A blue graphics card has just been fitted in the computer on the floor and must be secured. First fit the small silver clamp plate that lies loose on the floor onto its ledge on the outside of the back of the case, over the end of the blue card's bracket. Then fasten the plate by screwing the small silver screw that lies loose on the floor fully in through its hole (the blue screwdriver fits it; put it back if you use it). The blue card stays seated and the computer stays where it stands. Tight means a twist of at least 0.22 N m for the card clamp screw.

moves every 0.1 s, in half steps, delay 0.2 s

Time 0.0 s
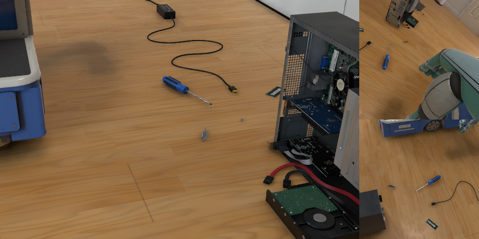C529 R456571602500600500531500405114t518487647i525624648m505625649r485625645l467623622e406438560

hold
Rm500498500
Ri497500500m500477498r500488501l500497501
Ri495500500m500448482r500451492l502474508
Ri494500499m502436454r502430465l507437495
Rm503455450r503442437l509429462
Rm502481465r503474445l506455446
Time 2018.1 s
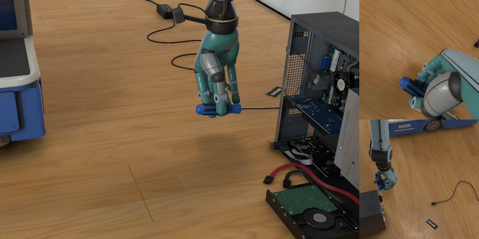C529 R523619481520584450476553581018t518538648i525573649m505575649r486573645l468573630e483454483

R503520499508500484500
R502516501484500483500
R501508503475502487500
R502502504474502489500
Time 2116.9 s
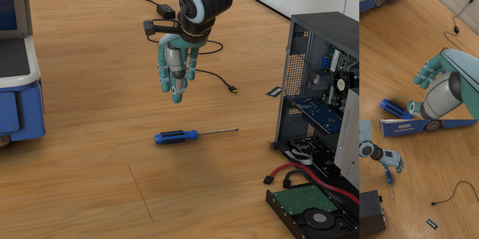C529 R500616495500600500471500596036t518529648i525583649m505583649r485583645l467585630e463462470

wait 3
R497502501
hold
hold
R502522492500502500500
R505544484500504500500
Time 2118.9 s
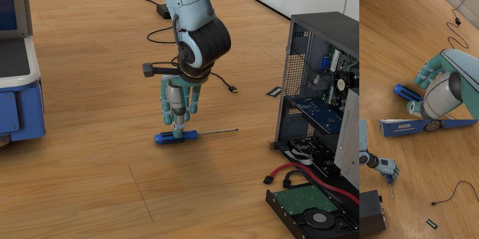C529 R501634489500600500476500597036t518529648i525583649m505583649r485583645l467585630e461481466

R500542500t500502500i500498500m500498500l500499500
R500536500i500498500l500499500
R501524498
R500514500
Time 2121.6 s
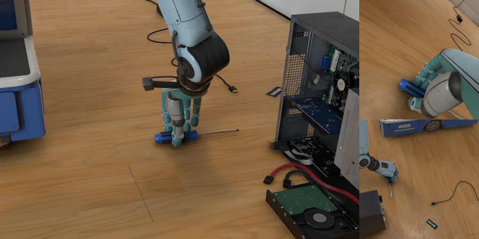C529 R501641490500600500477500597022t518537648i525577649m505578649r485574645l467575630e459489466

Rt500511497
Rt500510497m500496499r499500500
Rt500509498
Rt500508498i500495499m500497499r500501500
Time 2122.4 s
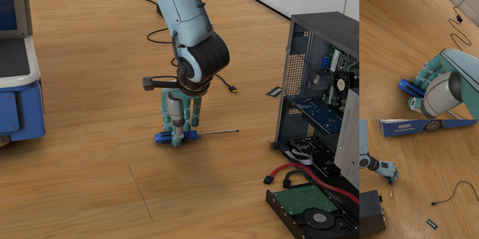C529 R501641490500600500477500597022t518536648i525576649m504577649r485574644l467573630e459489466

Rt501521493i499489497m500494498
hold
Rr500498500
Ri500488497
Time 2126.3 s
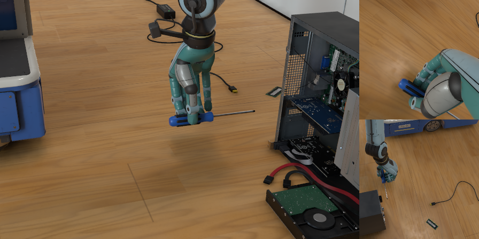C529 R509625483517587454473549583021t518538648i525576649m505576649r485573644l467573630e467461482

R512490500459500486500e485504559
R512492500459500486500
R514492499457500485500
R515494498456500484500
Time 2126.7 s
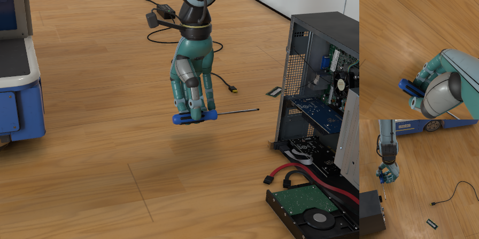C529 R511623481522574437477567571021t518538648i525576649m505576649r485573644l467573630e466461491

R514498499454500483500
R514500499454500483500
R513504501453498485500
R513504501453498485500
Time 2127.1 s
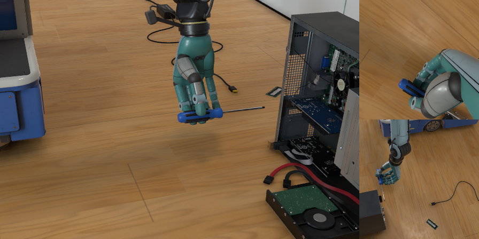C529 R514622481527556422483583554021t518538648i525576649m505576649r485573644l467573630e458468499

R512506503453498485500
R512506503454500483500e473584544
R512508503456500484500e483584543
R513508501456500484500e485588540
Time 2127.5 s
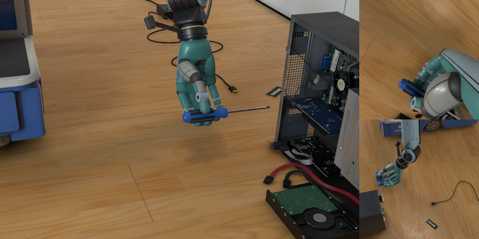C529 R516622480530534411489594532021t518538648i525576649m505576649r485573644l467573630e452481505

R509506501463498487500
hold
hold
hold
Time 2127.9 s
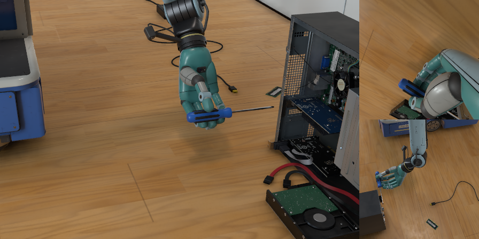C529 R518622480532514406496599513021t518538648i525576649m505576649r485573644l467573630e450492510

hold
hold
R507500500499500502500
R513500501499502502500e512506503
R521500501e520506503
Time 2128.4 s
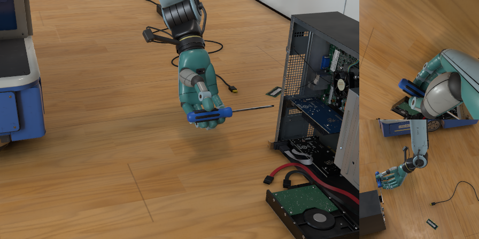C529 R518622480533512406496599511021t518538648i525576649m505576649r485573644l467573630e450493511

R521502501e520506503
R516502501e513504501
R510500499
hold
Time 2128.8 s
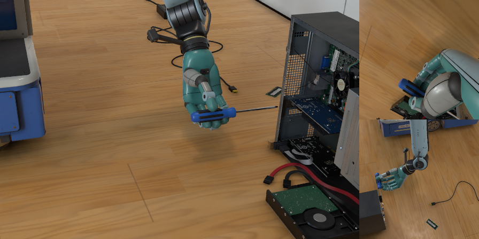C529 R520622480532512406496599511021t518538648i525576649m505576649r485573644l467573630e452494511

hold
hold
R504500500
R509502501
hold
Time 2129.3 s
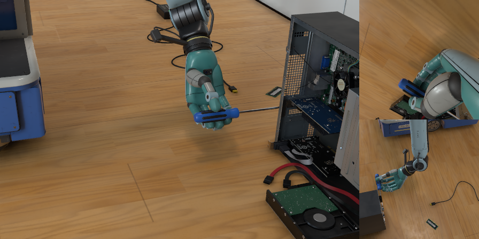C529 R521622480532512406496599511021t518538648i525576649m505576649r485573644l467573630e453494511

hold
hold
hold
R502498501502500501500
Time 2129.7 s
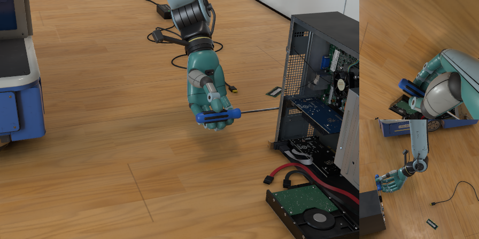C529 R522622480532512406496599511021t518538648i525576649m505576649r485573644l467573630e453495511

R503498499503500502500
R506498501
R509500501
R508500502
hold
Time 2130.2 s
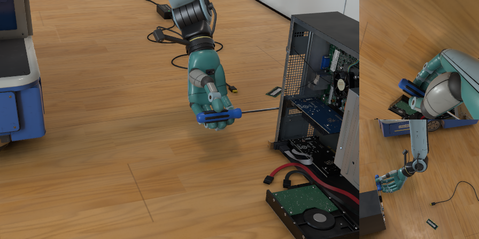C529 R523622480532513406495599512021t518538648i525576649m505576649r485573644l467573630e454495511

hold
hold
R507492497499496502500t499520494r500499500
R507486493497492505500
R507482493508492510500
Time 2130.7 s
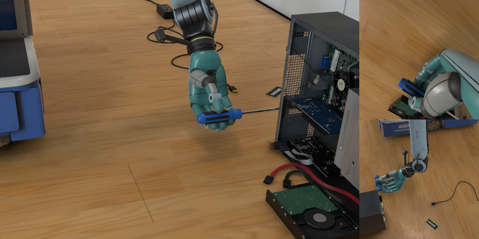C529 R523623480532513406494599512021t519538648i525576649m505576649r485573644l467573630e454495510

R507486497520496510500
R505498510523506500500
R502512520518514490500
R501518522501514484500
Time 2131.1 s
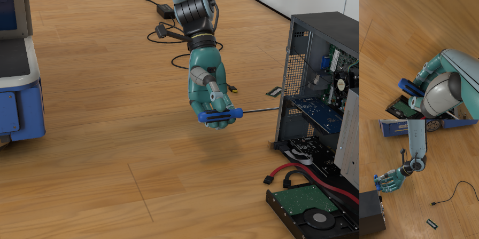C529 R523621479533520408490598518021t518538648i525576649m505576649r485573644l467573630e456488509

R504516517484510483500
R505510510473504486500
R504506505467500489500e468588518
R506492494472492499500e492542514
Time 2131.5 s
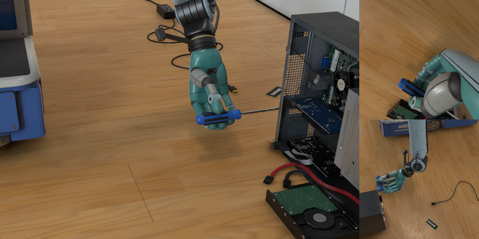C529 R523624482529515405498599515020t518538648i525576649m505576649r485573644l467573630e453496511

R507480485480484509500e512494507
R508474484499484513500
R506478490517490515500
R508482495529496513500t498520493
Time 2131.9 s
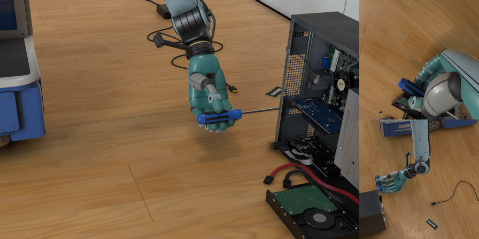C529 R523622480533505406495600503020t518538648i525576649m505576649r485573644l467573630e453499512

R506488501533502511500
R504500509529508499500
R502514520519516488500
R502518520501514484500
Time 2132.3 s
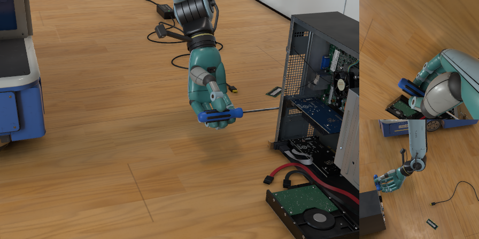C529 R523621479534520408489598518020t518538648i525576649m505576649r485573644l467573630e459486510

R504516517483510485500
R505510510472504488500
R506506506467502489500
R504498500473496495500
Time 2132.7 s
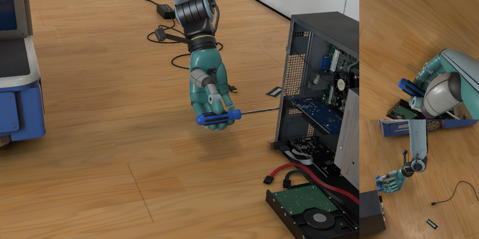C529 R523624482529515405498599515020t518538648i525576649m505576649r485573644l467573630e456494512

R503490495483492501500
R503486495
hold
hold
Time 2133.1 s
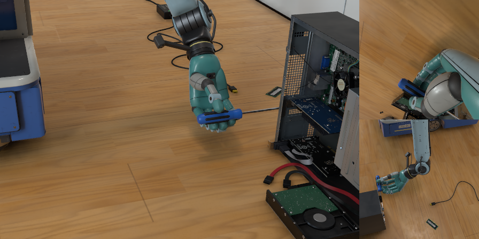C529 R523623481531504405499600504020t517538648i525576649m505576649r485573644l467573630e453501513

R503498499
hold
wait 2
R503498502
hold
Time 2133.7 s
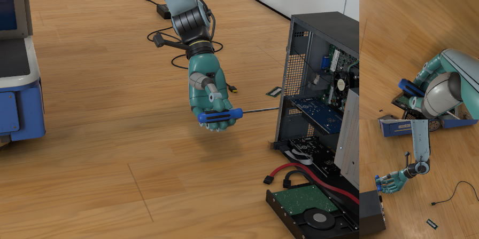C529 R523622481532504405498600503020t517538648i525576649m505576649r485573644l467573630e453500513

hold
R506498501
hold
hold
hold
R505498503t501519494r500498499
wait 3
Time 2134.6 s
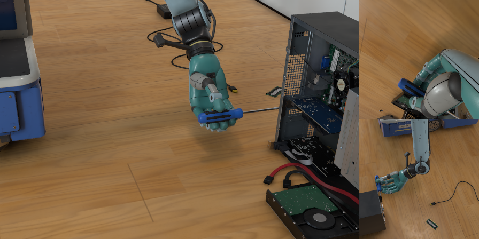C529 R524623481532504405498600503020t518538648i525576649m505576649r485572644l467573630e453501513

hold
R504496500510498504500
R504494500520498505500
R504492500520500505500
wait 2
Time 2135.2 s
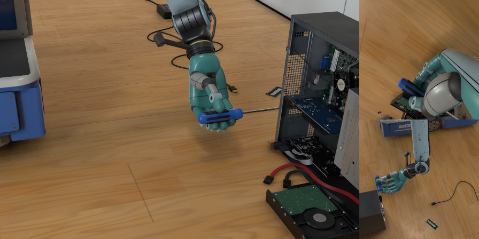C529 R524623481532509406496600508020t518538648i525576649m505576649r485572644l467573630e455495512

hold
hold
hold
hold
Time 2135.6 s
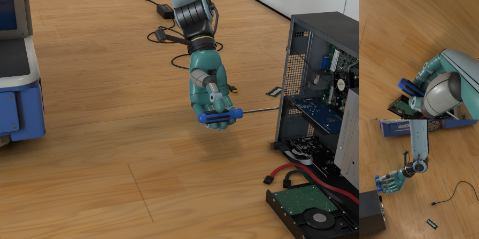C529 R524622481531513406495599512020t518538648i525576649m505576649r485572644l467573630e456493512

R504494500512500503500
R504492500522500506500
R504492500522500506500
hold
hold
